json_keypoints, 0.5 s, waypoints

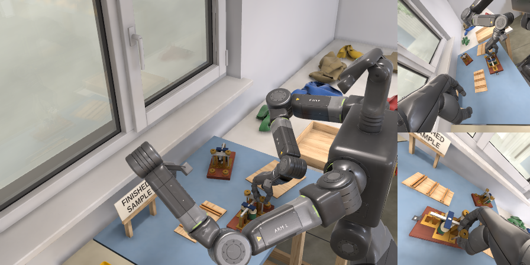R 300 21 97, 1 1 -100, 95 -32 1, 14, tips 14 31 124, 24 56 124, 6 64 123, -11 43 56, -22 42 51. L 449 380 344, 0 -1 -100, -26 97 -1, 17, tips 15 -24 124, 15 -69 126, 7 -43 74, -10 -40 66, -21 -40 59. Base. Camera -118 1156 1167, 43 -72 -54, -87 -49 -4
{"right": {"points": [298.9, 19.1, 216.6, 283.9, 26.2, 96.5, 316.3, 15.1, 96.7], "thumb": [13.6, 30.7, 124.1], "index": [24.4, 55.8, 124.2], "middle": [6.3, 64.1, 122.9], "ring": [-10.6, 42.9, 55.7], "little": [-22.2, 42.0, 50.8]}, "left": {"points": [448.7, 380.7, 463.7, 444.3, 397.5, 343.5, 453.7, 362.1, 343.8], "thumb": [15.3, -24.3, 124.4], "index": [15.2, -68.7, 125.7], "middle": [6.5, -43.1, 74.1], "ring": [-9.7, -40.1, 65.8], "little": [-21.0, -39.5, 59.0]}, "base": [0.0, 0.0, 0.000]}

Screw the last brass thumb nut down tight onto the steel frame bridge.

{"right": {"points": [298.1, 15.6, 214.5, 276.5, 22.0, 94.5, 320.6, 9.5, 94.6], "thumb": [13.7, 24.6, 124.2], "index": [24.7, 64.9, 125.0], "middle": [6.2, 71.6, 124.1], "ring": [-10.7, 42.5, 56.5], "little": [-21.8, 42.1, 51.0]}, "left": {"points": [448.3, 380.7, 463.9, 444.2, 397.7, 343.7, 453.4, 361.9, 344.0], "thumb": [15.4, -24.1, 124.4], "index": [15.2, -68.4, 125.6], "middle": [6.5, -43.3, 73.5], "ring": [-9.8, -40.3, 65.4], "little": [-20.7, -39.5, 59.1]}, "base": [0.0, -0.3, 0.000]}
